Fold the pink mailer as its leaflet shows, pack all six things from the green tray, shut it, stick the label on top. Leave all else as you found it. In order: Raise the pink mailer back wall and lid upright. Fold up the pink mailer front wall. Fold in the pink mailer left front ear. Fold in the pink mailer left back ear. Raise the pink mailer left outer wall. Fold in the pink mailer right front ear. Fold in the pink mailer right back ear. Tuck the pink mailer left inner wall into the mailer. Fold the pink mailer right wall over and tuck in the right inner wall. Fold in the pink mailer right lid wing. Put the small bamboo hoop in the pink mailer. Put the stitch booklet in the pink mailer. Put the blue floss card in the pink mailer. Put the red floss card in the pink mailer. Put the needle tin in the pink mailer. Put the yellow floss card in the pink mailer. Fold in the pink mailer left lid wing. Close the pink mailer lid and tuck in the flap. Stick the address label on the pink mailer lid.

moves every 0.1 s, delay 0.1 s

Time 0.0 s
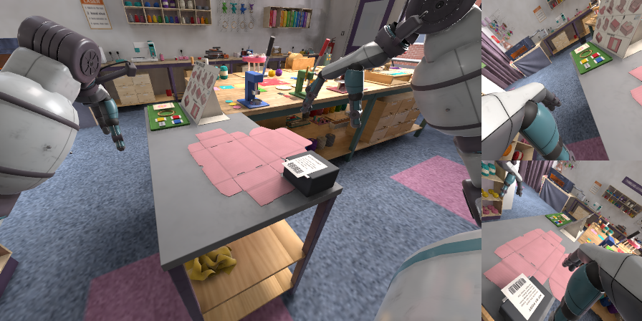C535 R561542370500600500437499578119t521487652i530630654m506630655e645572317 L406560371500600500564500423119t521514652i530370654m506370654e392573263 E461535

hold
R500498500 L500498500
R500494500e499496501 L500493500e506499502
R501488499e498491501 L501487500e510496503
R501482499e498486501 L501481500e512490503
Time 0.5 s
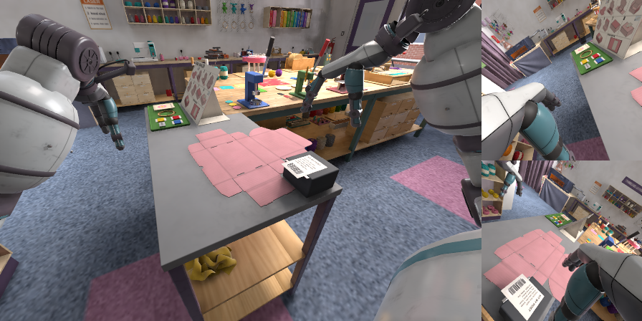C535 R561541370500600500437499578119t521487652i530630654m506630655e645573317 L405559371500600500564500423119t521514652i530370654m506370654e393574263 E461535

R501478499e499481501 L500477499e511485502
R500473500e499476502 L500473499e511481503
R499472500e500474502 L500471500e510479503
R500473500501500500500e500474502 L500472500500500501500e508478502
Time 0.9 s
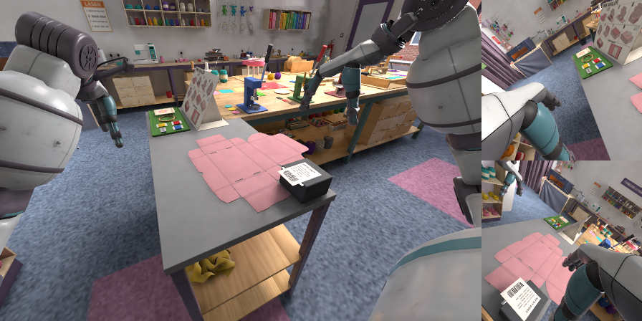C535 R560540371500600500437499578119t521487652i530630654m506630655e643574320 L404558373500600500564500423119t521514652i530370654m506370654e396577267 E461535

R500476500e500477501 L500476500e507480501
R500477500e500479501 L500478500e506481501
R500479500e500480501 L500479501e506481500
R500480500e500481500 L500480500e505482500
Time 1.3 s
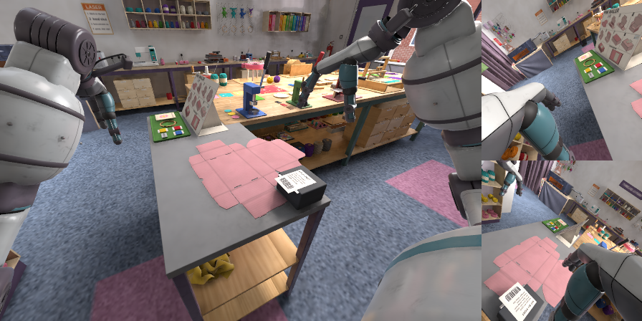C535 R558539373500600501437499578119t521487652i530630654m506630655e641573322 L403556375499600500564501423119t521514652i530370654m506370654e398577269 E461535

R500481500e500481500 L500480500e505482499
R500479500e500480500 L500479500e506481500
R500477500e500478500 L500476500e506479500
R500477500e500478500 L500477500e506479500
